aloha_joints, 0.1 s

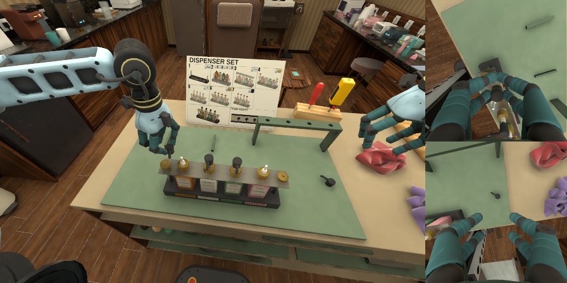R joints 133 68 -117 101 -73 101 -49, 441 -352 258, 0 0 -100, -16 -99 0, 43, tips 18 -30 131, 19 30 131, -19 30 131, -19 -30 131. L joints 119 53 -106 118 -72 89 42, 409 186 201, 1 1 -100, 94 -34 0, 0, tips 19 6 128, 19 -4 127, -19 -15 130, -19 19 131. Torso joints 698. Base. Camera 131 10 546, 66 9 -74, 13 -99 0
[2.068, 0.933, -1.842, 2.052, -1.264, 1.561, 0.731, 0.00, 0.019, 0.006, 0.128, 0.019, -0.004, 0.127, -0.019, -0.015, 0.130, -0.019, 0.019, 0.131, 2.329, 1.189, -2.035, 1.768, -1.265, 1.763, -0.862, 0.39, 0.018, -0.030, 0.131, 0.019, 0.030, 0.131, -0.019, 0.030, 0.131, -0.019, -0.030, 0.131, 0.698, 0.000, 0.000, 0.000]

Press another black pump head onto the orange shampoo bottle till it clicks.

[2.068, 0.836, -1.762, 2.037, -1.197, 1.586, 0.530, 0.00, 0.019, -0.004, 0.123, 0.019, 0.011, 0.118, -0.019, 0.010, 0.118, -0.019, -0.007, 0.119, 2.329, 1.189, -2.035, 1.768, -1.265, 1.763, -0.862, 0.39, 0.018, -0.030, 0.131, 0.019, 0.029, 0.131, -0.019, 0.030, 0.131, -0.019, -0.030, 0.131, 0.698, 0.000, 0.000, 0.000]
